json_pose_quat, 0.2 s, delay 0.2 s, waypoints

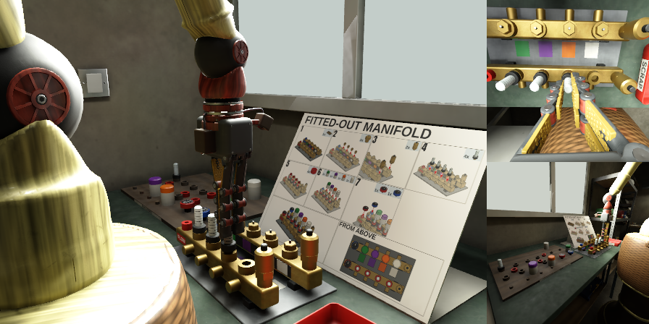R 297 157 966, -1 0 -100, 28 -96 0, 12. Base. Camera 104 -442 1215, 34 91 -22, 93 -36 -3
{"arm": {"position": [0.297, 0.157, 0.966], "rotation": [0.000, 0.990, 0.140, -0.003], "gripper": 0.012}, "base": [0.000, 0.000, 0.000]}

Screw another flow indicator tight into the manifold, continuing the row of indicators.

{"arm": {"position": [0.297, 0.157, 0.964], "rotation": [0.000, 1.000, -0.023, -0.001], "gripper": 0.007}}
